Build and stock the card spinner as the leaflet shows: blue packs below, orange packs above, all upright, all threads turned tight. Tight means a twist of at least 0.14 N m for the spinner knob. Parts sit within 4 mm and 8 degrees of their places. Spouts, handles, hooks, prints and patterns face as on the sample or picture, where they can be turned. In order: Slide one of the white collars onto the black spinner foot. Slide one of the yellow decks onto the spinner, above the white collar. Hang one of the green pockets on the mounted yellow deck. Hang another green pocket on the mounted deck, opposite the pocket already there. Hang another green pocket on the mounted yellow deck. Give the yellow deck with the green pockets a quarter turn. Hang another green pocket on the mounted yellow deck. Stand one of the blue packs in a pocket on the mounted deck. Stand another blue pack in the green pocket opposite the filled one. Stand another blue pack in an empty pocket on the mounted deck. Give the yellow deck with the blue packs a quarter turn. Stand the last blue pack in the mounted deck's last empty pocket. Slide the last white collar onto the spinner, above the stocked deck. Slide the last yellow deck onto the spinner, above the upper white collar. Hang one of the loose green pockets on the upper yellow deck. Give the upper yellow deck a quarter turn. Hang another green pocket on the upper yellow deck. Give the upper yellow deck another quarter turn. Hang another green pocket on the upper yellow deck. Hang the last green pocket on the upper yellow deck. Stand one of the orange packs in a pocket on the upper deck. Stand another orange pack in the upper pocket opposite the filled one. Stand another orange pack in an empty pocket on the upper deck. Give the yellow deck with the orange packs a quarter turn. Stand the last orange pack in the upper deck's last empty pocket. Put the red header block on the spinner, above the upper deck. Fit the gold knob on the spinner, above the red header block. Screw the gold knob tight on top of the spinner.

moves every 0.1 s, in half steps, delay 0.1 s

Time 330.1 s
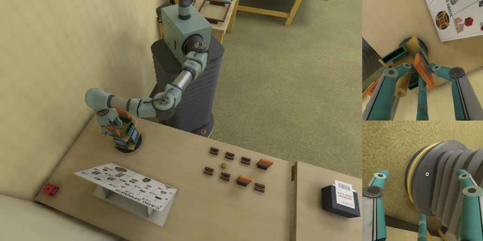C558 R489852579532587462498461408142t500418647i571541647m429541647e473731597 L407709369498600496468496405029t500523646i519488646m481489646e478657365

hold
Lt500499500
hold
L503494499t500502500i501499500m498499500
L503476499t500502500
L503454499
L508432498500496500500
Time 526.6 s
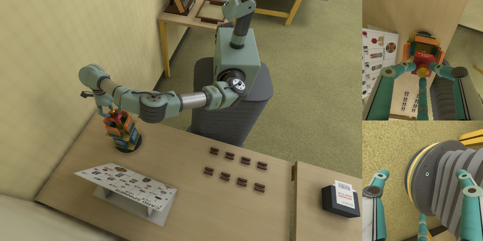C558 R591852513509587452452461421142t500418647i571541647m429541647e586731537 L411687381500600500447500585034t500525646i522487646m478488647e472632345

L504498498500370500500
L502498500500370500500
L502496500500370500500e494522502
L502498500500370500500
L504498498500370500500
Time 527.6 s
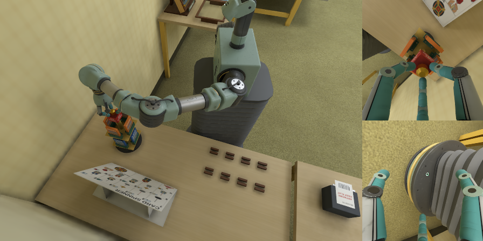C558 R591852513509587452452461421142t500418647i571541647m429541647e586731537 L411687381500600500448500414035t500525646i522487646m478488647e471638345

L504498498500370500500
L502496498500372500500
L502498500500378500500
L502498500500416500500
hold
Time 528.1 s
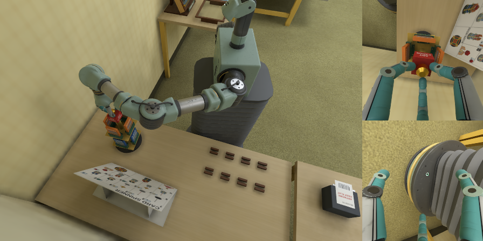C558 R591852513509587452452461421142t500418647i571541647m429541647e586731537 L411687381500600500546500411035t500525646i522487646m478488647e470642345

L502498500500490500500
hold
hold
Lt500497500i497502500m504502500
Lt500489500i490506500m510505500
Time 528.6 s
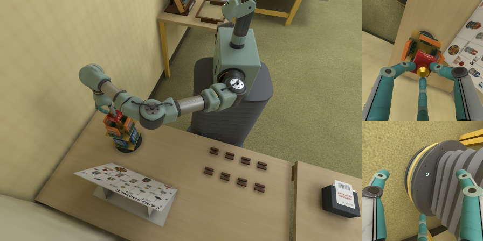C558 R591852513509587452452461421142t500418647i571541647m429541647e586731537 L411687381500600500561500421033t500525646i522488646m478488647e470642345

Li490505500
Lt500498499i496502498m504502498
Lt500495496i493504494m508505494
Lt500491494i487508491m513508491
L504496498500508500500
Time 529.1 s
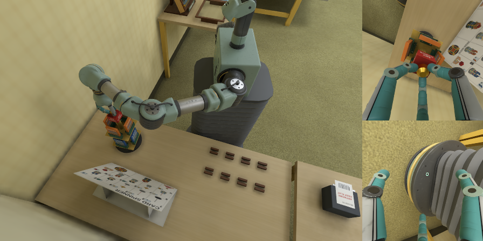C558 R591852513509587452452461421142t500418647i571541647m429541647e586731537 L411688381500600500561500421022t500520646i517491646m484491646e470642345

L504494498500546500500i488506494m511507494
L504494498500590500500
L502494498500620502500i489507494
L502494498500630502500i489508494
L502496498500632500500
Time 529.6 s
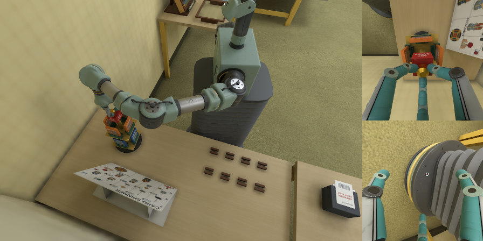C558 R591852513509587452452461421142t500418647i571541647m429541647e586731537 L411688381500600500499500400022t500520645i516490645m484491645e471640344

L502496498500632500500
L502496498500632500500
L502496498500632500500
L502494500500632500500
L502496500500632500500
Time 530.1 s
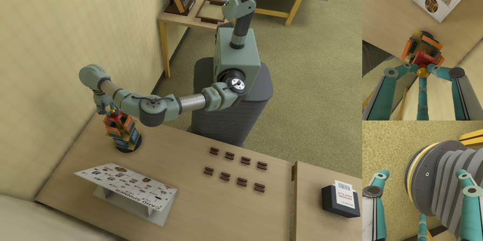C558 R591852513509587452452461421142t500418647i571541647m429541647e586731537 L411688381500600500413500450022t500519645i516490645m484491645e471636345

L502496500500632502500
L502496500500632502500
L502496500500632500500i490509495
L500496500500632500500
L500496500500632500500
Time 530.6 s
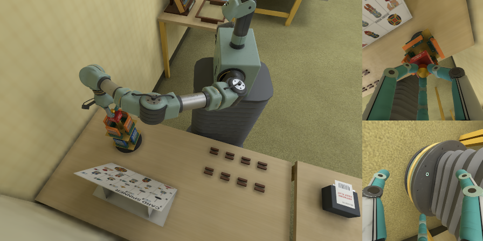C558 R591852513509587452452461421142t500418647i571541647m429541647e586731537 L411688381500600500413500550022t500519645i516491645m484491645e472633345

L502496500500632500500
L502496500500632500500
L502496500500632500500
L502496502500632500500
L502496502500632500500
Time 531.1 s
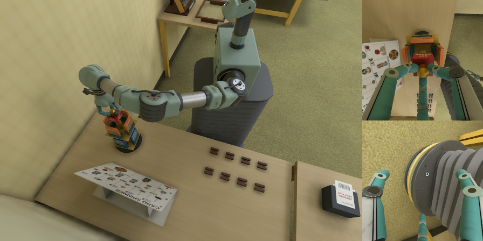C558 R591852513509587452452461421142t500418647i571541647m429541647e586731537 L411688381500600500489500599022t500520645i516491646m483491646e472630346

L502496502500632500500
L504496500500632500500
L504496500500632500500
L504496500500624500500
L504496500500586500500
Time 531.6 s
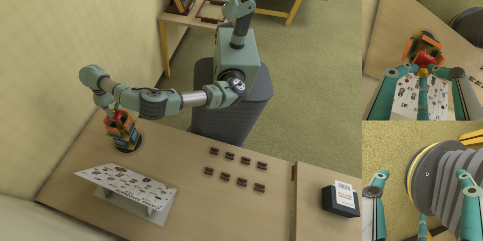C558 R591852513509587452452461421142t500418647i571541647m429541647e586731537 L411688381500600500585500552022t500520645i516491646m483491646e473628346

Lt500493497i493507495m510505495
Lt500495498i495506496m508504496
hold
L504496500500500500500i495506497
Lt500496499i496505498m506503498
Lt500499499i498502499m502501499
Lt500501500i500499500m499500500
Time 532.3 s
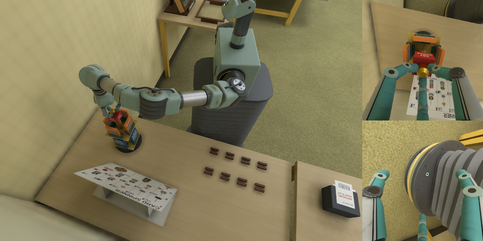C558 R591852513509587452452461421142t500418647i571541647m429541647e586731537 L411688381500600500593500536024t500520645i517491646m483490646e473628346

L502496500t500502500i502499500m498499500
Lt500503500i503499500m497499500
Lt500503500i503499500
Li502499500
Lt500502500i502498500m498498500
L502498498500492500500t500502501i502498501m498498501
L504498498500454500500i502498501e496512500
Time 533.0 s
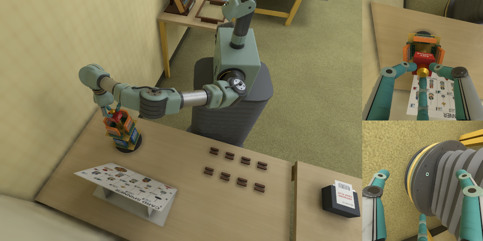C558 R591852513509587452452461421142t500418647i571541647m429541647e586731537 L411688381500600500593500536032t500525646i521488646m479488646e473628347

L504498500500410500500m498499501
L504498500502380500500t500501500i501499500m499499500
L502498498502370500500
L502496498500368500500
L502498498500368500500
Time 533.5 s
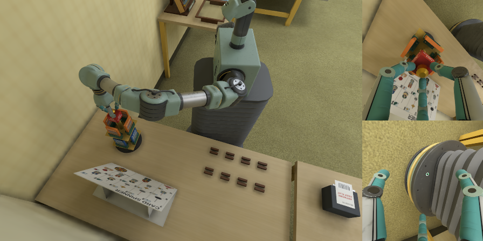C558 R591852513509587452452461421142t500418647i571541647m429541647e586731537 L411688381500600500543500590036t500527646i523487646m477487647e472630346

L502498500500370500500
L502498500500370500500
L502498500500368500500
L502496500500368502500
L504498498500368502500
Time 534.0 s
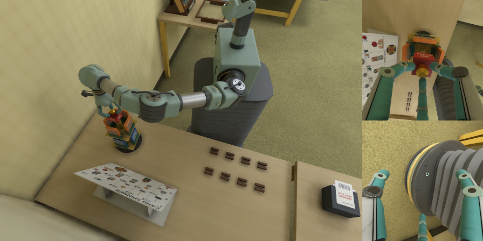C558 R591852513509587452452461421142t500418647i571541647m429541647e586731537 L411688381500600500453500588037t500527646i523487646m477487647e472632346

L504498498500370500500
L502498498500370500500
L502498500500368500500
L502496500500368500500e496520500
L504498500500368500500
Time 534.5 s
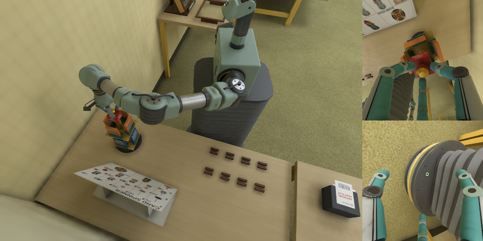C558 R591852513509587452452461421142t500418647i571541647m429541647e586731537 L411688381500600500400500493037t500527646i523487646m477487647e472635345

L502498498502370500500
L502498498500370500500
L502498498500368500500
L504498500500368500500
L502498500500368500500
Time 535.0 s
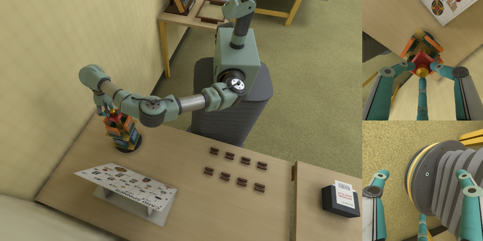C558 R591852513509587452452461421142t500418647i571541647m429541647e586731537 L411688381500600500455500411037t500527646i523487646m477487647e471638345

L502498500500370500500
L502496498500370500500
L502496500500376502500
L504498498500414500500
L502498500500458500500
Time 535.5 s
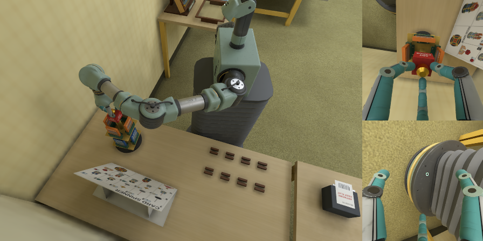C558 R591852513509587452452461421142t500418647i571541647m429541647e586731537 L411688381500600500544500410037t500527646i523487646m477487647e470641345

hold
L502498500
hold
Lt500496500i497502500m504502500
Lt500489500i490506500m511506500
Lt500489500i490506500
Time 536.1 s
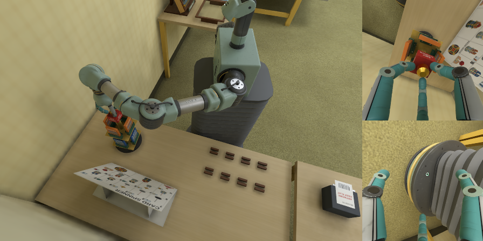C558 R591852513509587452452461421142t500418647i571541647m429541647e586731537 L411688381500600500560500420033t500524646i521488646m479488647e470642345

Lt500498499i497502499m504502498
Lt500496497i494503496m506504495
Lt500491495i489507493m512508492
L502496498500508500500t500490495i487508492m513508492
L504496498500546502500i488507493m512508493
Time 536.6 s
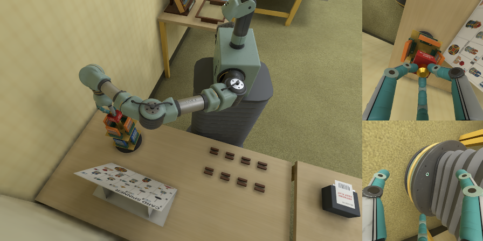C558 R591852513509587452452461421142t500418647i571541647m429541647e586731537 L411688381500600500560499420022t500520646i516491646m484491646e470642345

L504494498500590502500
L504494498500622500500
L502494498500630500500i489508494
L502496498500632500500
L502494498500632500500
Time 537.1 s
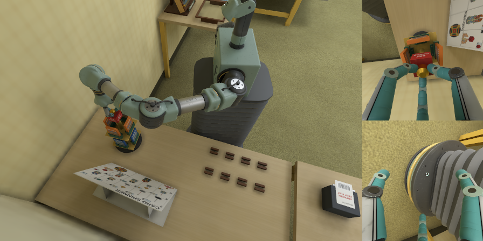C558 R591852513509587452452461421142t500418647i571541647m429541647e586731537 L411688381500600500487500401021t500519645i516490645m484491646e471639344

L502494498500632500500
L502494500500632500500
L502496500500632500500
L502496500500632500500
L502494500500630500500e502492504
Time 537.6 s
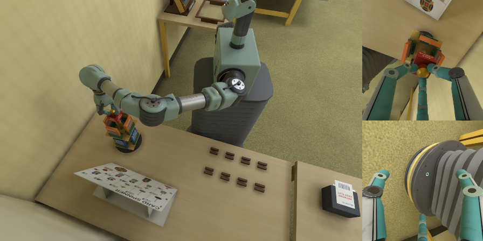C558 R591852513509587452452461421142t500418647i571541647m429541647e586731537 L411688381500600500412500452021t500519645i516490646m484491646e471635345

L502494500500632500500
L502496500500632500500
L502496500500632500500i490509494
L502494500500632500500
L502494500500632500500
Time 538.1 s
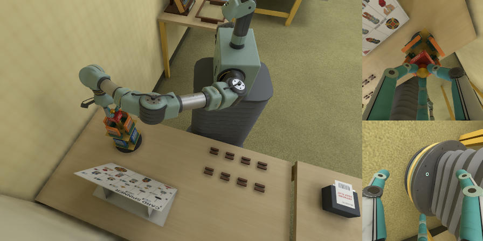C558 R591852513509587452452461421142t500418647i571541647m429541647e586731537 L411688381500600500414501551021t500519645i516490646m484491646e472633345

L502496500500632500500
L502496500500632500500
L502496500500632500500
L502494500500632500500
L502496500500632500500
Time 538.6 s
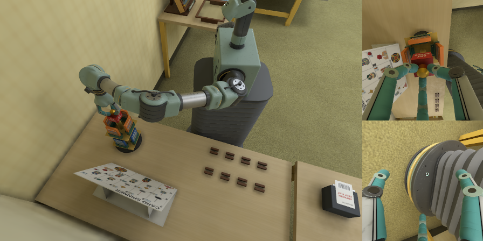C558 R591852513509587452452461421142t500418647i571541647m429541647e586731537 L411688381500600499511501599021t500519645i516490646m484491646e472630346

L502496500500632500500
L502496500500632500500
L502494502500624500500
L504494500500586500500
hold
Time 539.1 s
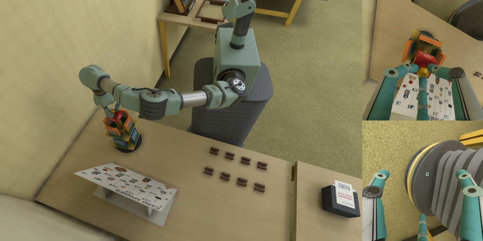C558 R591852513509587452452461421142t500418647i571541647m429541647e586731537 L411688381500600500586500551021t500520645i516491645m484491646e473628346

L504496500
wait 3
Lt500493497i492507496m509505496
Lt500497499i497503499m503502499
Lt500501500i501500500m499500500
Lt500502500i502499500m498499500
Lt500503500i503499500m497499500
Lt500503500
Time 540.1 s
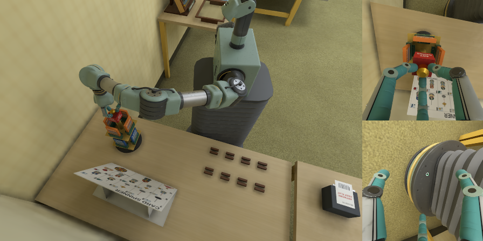C558 R591852513509587452452461421142t500418647i571541647m429541647e586731537 L411688381500600500594500535027t500522646i518489646m481489646e473628346

Lt500501500
Lt500501500i502499500m498499500
L502498498500492500500t500501500i502498500m498498500
L502498498500454500500t500502500i502498500m498498500
L502498500500410500500
L502498500502378500500t500501501
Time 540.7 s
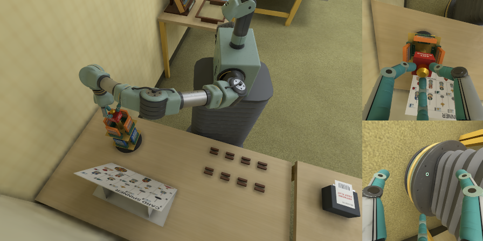C558 R591852513509587452452461421142t500418647i571541647m429541647e586731537 L411688381500600500590500543033t500525646i521488646m479488646e473628347

L502498500502368500500i501500500
L502496498500366500500e496516498
L502496498500366500500
L504496498500366500500
L504500498500366500500
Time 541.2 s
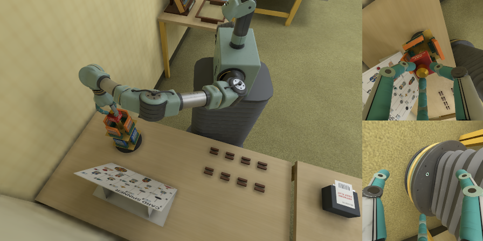C558 R591852513509587452452461421142t500418647i571541647m429541647e586731537 L411688381500600500512500599035t500526647i522487646m478487646e472631346

L504498500500368500500
L502498500500368500500
L502496500500366500500
L502498498500366500500
L502498498500366500500
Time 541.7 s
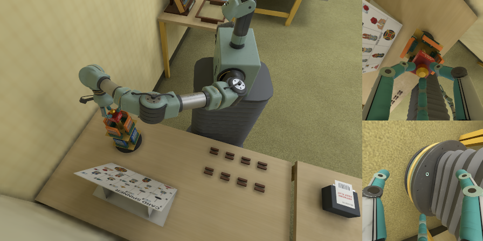C558 R591852513509587452452461421142t500418647i571541647m429541647e586731537 L411688381500600500420500560035t500526647i522487646m478487646e472633345

L502498498500366500500
L502498500500366500500
L502498500500366500500
L504498500500368500500
L504496498500368500500
